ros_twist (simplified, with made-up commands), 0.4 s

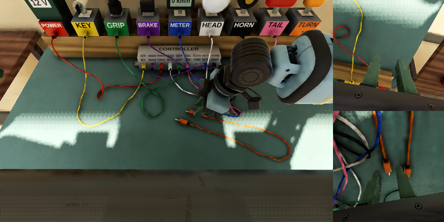R 439 -100 44, 7 30 -95, -97 23 0, 27. L 441 402 200, 31 -1 -95, 1 100 -1, 27. Base. Head 0 60. Camera 192 0 460, 50 0 -87, 0 -100 0

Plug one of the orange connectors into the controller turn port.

right_twist: {linear: {x: 0.001, y: 0.004, z: -0.027}, angular: {x: 0.00, y: 0.00, z: -0.04}}
right_gripper: {position: 0.027}
left_twist: {linear: {x: 0.000, y: 0.000, z: 0.000}, angular: {x: 0.00, y: 0.00, z: 0.00}}
left_gripper: {position: 0.027}
cmd_vel: {linear: {x: 0.000, y: 0.000}, angular: {z: 0.000}}
head: {pan: 0.00, tilt: 0.00}
